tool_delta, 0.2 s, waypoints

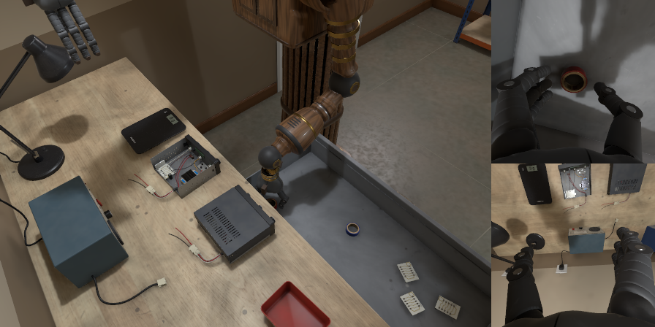R -428 419 754, 0 100 0, 60 0 -80, 126, tips 0 -75 145, 23 74 147, 0 74 147, -23 74 147. L 4 1113 757, -2 100 -3, 87 0 -49, 68, tips 0 43 145, 23 -42 147, 0 -42 147, -23 -42 147. Camera 1147, -6 76 65, 100 8 0

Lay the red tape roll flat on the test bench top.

R500500500 L501500512500500500500t500500500i500500501m500500500r500500500
